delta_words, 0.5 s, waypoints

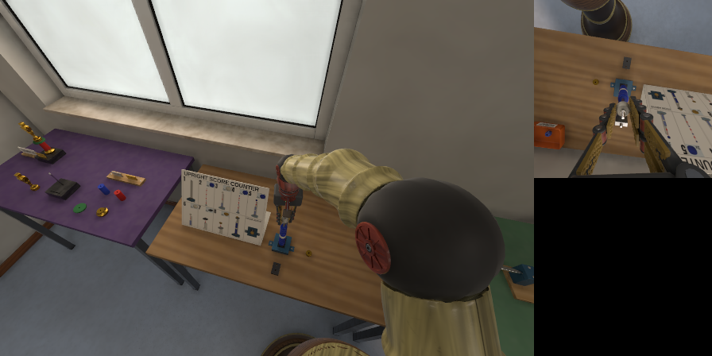R 70 722 410, 0 100 0, -100 0 8, 26. Camera 995, 0 76 64, 100 0 0

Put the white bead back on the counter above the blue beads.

R down 44 tipaway 0 close 10
